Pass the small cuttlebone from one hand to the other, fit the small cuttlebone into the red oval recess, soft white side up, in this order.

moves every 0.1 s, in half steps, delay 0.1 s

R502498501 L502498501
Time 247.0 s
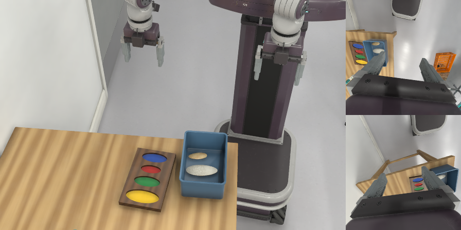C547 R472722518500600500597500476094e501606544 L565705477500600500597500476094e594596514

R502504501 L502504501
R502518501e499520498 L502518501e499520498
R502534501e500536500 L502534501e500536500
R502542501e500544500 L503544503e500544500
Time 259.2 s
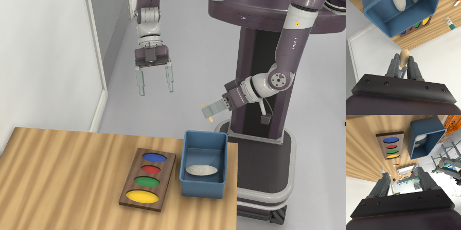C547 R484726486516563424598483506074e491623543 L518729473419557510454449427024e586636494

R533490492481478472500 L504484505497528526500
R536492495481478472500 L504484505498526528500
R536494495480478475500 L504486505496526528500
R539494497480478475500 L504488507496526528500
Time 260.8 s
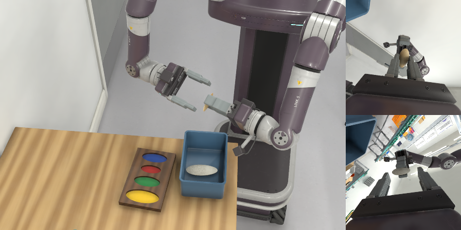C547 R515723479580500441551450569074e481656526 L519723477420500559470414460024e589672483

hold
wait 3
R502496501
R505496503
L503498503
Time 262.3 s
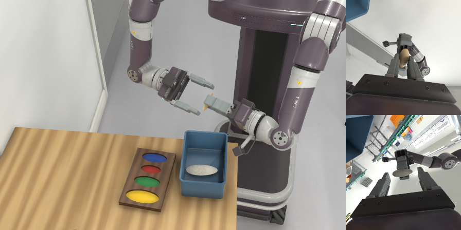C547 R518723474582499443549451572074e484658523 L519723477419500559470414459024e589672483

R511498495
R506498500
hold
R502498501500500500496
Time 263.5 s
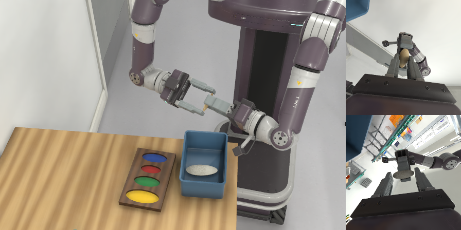C547 R519723473582498443549450572059e485658522 L519723477419500559470414459024e589672483

hold
R502498501498500501496
hold
hold
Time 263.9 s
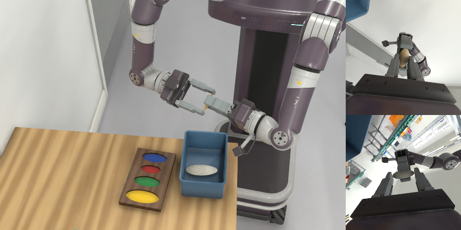C547 R519723473582498443549451572057e485659522 L519723477419500559470414460024e589672483

L502498501500502500536
hold
hold
hold
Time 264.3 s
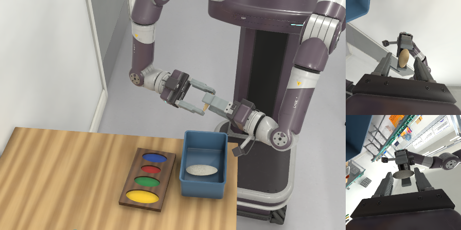C547 R519723473582498443549451572057e485659522 L519723477420500560470414460060e589672483

hold
L504496501
L506498500
Re488494489 L504498501
Re487492483
Re484492482
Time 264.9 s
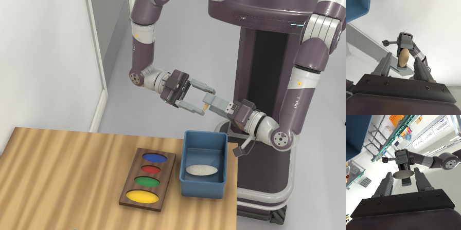C547 R519723473582498443549451572057e484658521 L520723477420500560470414460060e589672483

Re486492481
R502498501501502502500 L504498501
R500498500503504503500 L513498494500498500500
R496498499506506505500 L523498485500496500500
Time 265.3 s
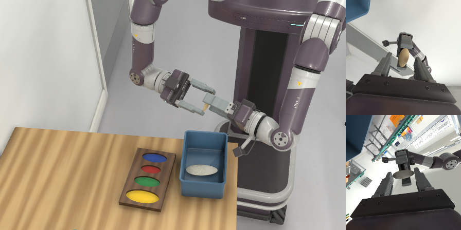C547 R519723473581500441551451571057e484657521 L520723476420500559470414460060e590672482

R493498496509512508500 L533498471501494502500
R488500493512518513500 L540498461501492502500
R483502493516520518500 L549498454500488500500
R481506491519522521500 L552498451500484500500
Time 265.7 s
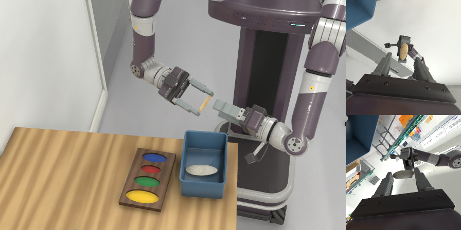C547 R516724472573512433563450559057e485650523 L528723467416500554473414457060e596673480

R478506490519524521500 L549498454500484500500
R476508489521524523500 L544496460500486500500
R476510489521522523500 L533496471500490500500
R475512487521522523500 L520498484500494500500
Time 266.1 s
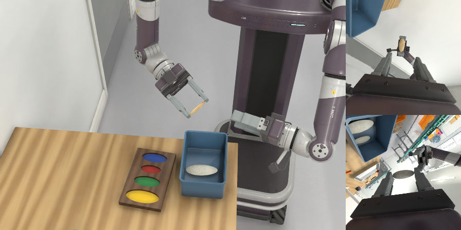C547 R510726469556533424580454539057e488640525 L537723458411500545477414455060e604673477

R473514487522520525500 L510498493
R471516488521520527500
R471516488521520527500
R471518488521520527500
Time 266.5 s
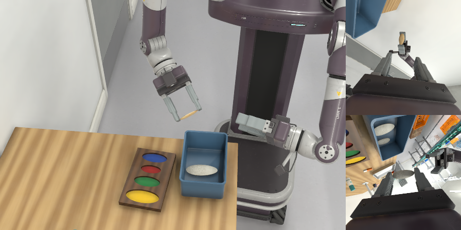C547 R503730466536554424592465519057e494632525 L539723457410500544478414454060e605673477

R471520486519518530500
R471522486517518530500
R470522484517518530500
R468522484516518531500
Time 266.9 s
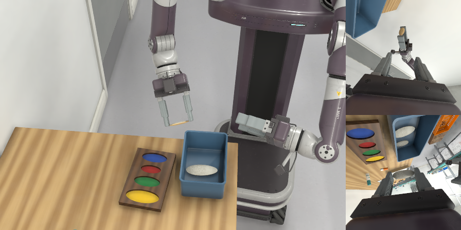C547 R497735462513570429599484503057e501629523 L539723457410500544478414454060e605673477

R469524486516518533500
R468524484516516533500
R468526484519516530500
R469528486525514526500
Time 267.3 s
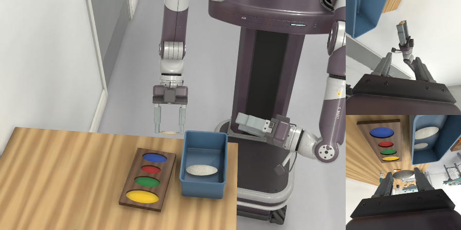C547 R489741459488578439599507490057e508632520 L539723457410500544478414454060e605673477

R471526488529510514500
R476524489532508501500
R480520489529506493500
R485514492524506491500
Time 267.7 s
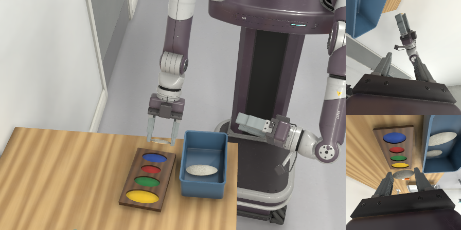C547 R484746456483590459598512486057e509636515 L539723457410500544478414454060e605673477

R481512493520506492500
R477518494524506491500
R477524492529506487500
R476530489533508486500
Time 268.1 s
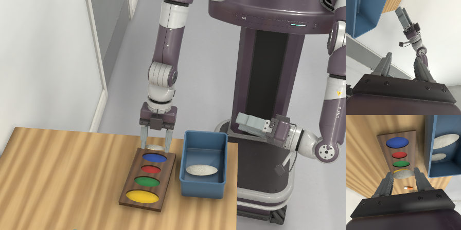C547 R480751454490597478598506484057e505644510 L539723457410500544478414454060e605673477

R476538489533508486500
R481548493526506488500
R486554496519504492500
R494546500510502497500
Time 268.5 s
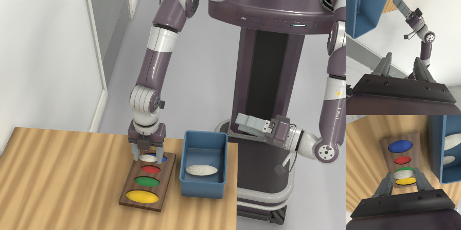C547 R475761451499600499598501480057e501664504 L538723457410500544478414454060e605673477

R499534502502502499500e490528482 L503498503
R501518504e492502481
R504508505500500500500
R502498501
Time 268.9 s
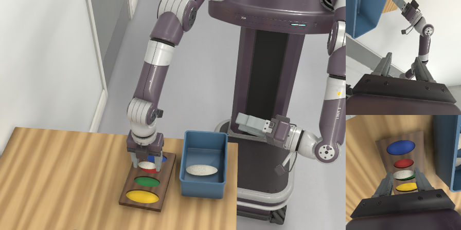C547 R475767452500600501598500479057e499667502 L539723457410500544478414454060e605673477

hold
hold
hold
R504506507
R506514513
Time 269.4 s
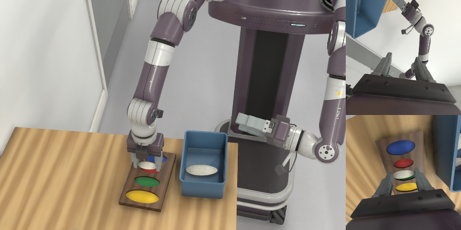C547 R475767452500600501598500479057e499667502 L539723457410500544478414454060e605673477

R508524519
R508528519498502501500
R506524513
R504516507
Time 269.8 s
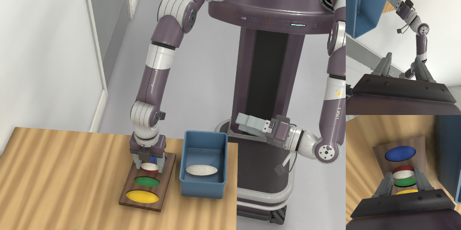C547 R477773455500600500598500478057e499669502 L539723457410500544478414454060e605673477

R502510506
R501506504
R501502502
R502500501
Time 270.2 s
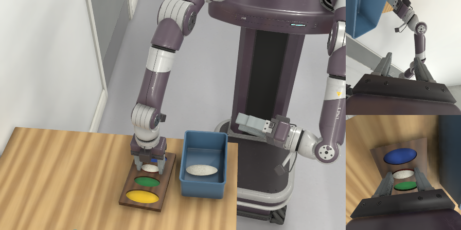C547 R477775455500600500598500478057e499671502 L539723457410500544478414454060e605673477

hold
hold
R501498502500500500510
R501498502500500500509
hold
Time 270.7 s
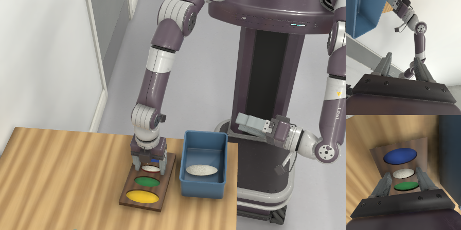C547 R477775455500600500598500478066e499671502 L539723457410500544478414454060e605673477

hold
hold
R502496501
R502490501
R501476502
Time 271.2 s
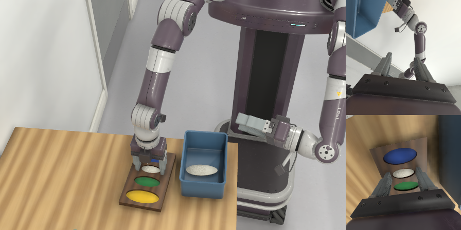C547 R477775455500600500598500478066e499670502 L539723457410500544478414454060e605673477

R501454502
R503428503
R503414503
R502414501
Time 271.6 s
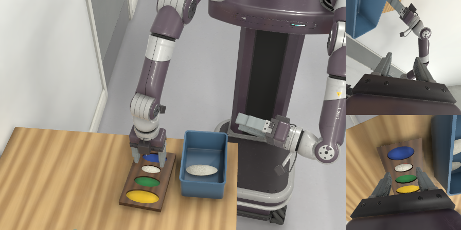C547 R477761455499600499598501478066e500657503 L539723457410500544478414454060e605673477

R501430502
R501454504
R501476504
R502490501
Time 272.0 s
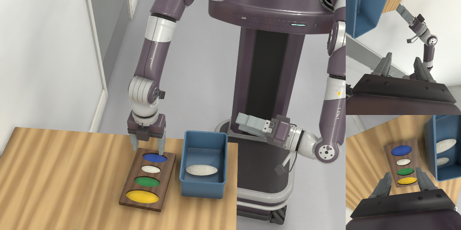C547 R477751455499600500598500478066e500649504 L539723457410500544478414454060e605673477

hold
hold
R501496502
hold
hold
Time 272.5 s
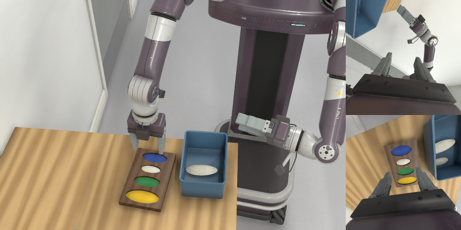C547 R477750455500600500598500478066e500648504 L539723457410500544478414454060e605673477

R501496502
hold
hold
hold
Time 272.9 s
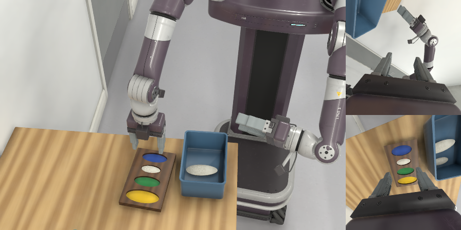C547 R477750455500600500598500478066e500648504 L539723457410500544478414454060e605673477

hold
hold
hold
hold
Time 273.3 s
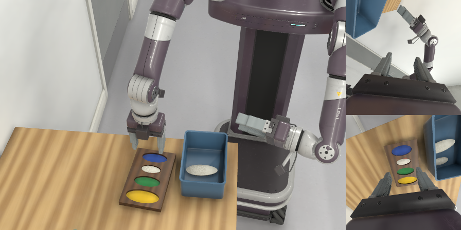C547 R477750455500600500598500478066e500648504 L539723457410500544478414454060e605673477

done
